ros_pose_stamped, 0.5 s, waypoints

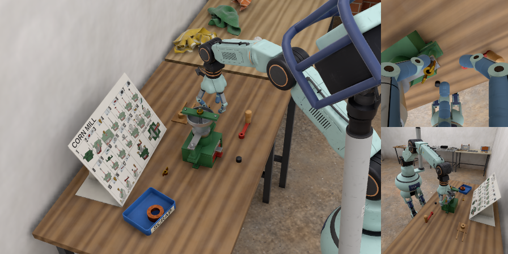R 640 -36 955, 0 -1 -100, -57 -82 0, 51, tips 0 -33 147, 29 17 146, -29 17 146. Base. Camera -318 901 2075, 56 -48 -67, -68 -73 -6
pose: {position: {x: 0.6398, y: -0.0365, z: 0.9552}, orientation: {x: 0.954, y: -0.299, z: 0.002, w: 0.003}}
gripper: {position: 0.0506}
thumb: {thumb_x: 0.0000, thumb_y: -0.0329, thumb_z: 0.1468}
index: {index_x: 0.0290, index_y: 0.0170, index_z: 0.1461}
middle: {middle_x: -0.0288, middle_y: 0.0168, middle_z: 0.1461}
base: {forward: 0.0000, left: 0.0000, turn_left: 0.000}

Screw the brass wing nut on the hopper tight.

pose: {position: {x: 0.6361, y: -0.0491, z: 0.9556}, orientation: {x: 0.955, y: -0.297, z: 0.002, w: 0.004}}
gripper: {position: 0.0507}
thumb: {thumb_x: 0.0000, thumb_y: -0.0338, thumb_z: 0.1468}
index: {index_x: 0.0289, index_y: 0.0170, index_z: 0.1461}
middle: {middle_x: -0.0286, middle_y: 0.0168, middle_z: 0.1462}
base: {forward: -0.0007, left: 0.0000, turn_left: 0.000}
